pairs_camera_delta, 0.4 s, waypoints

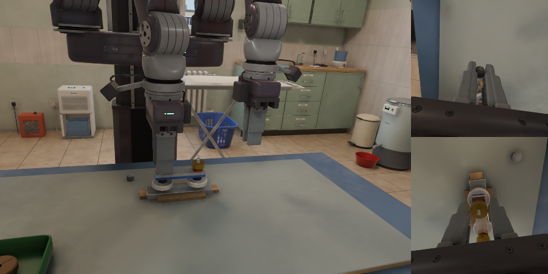R -80 47 528, -7 94 35, -32 -35 88, 33. L 97 1 594, -6 94 34, 27 34 -90, 14. Base. Camera 308, 6 -94 -34

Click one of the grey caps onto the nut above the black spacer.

R: position x=+0 y=-1 z=+0 rotation rx=+3.6 ry=-52.9 rz=-19.6 | L: position x=+0 y=+0 z=+0 grip=-14 | base forward=+0 left=+0 turn_left=+0.0
